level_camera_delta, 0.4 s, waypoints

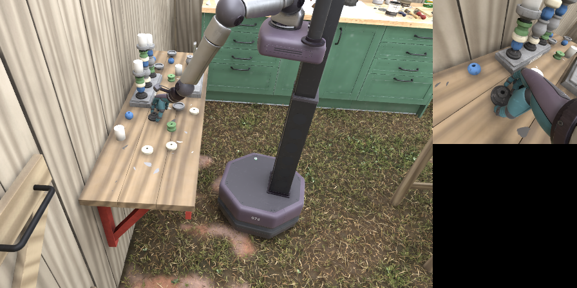R -231 810 1158, -36 91 -20, -47 0 88, 36, tips 16 11 124, 15 81 125, 6 44 75, -10 40 66, -21 39 60. Base. Camera 1625, 4 64 77, 100 -6 0

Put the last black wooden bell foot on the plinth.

R501503499500500500482t500513499i501486499m500500497r500500497l500500498 B500500500
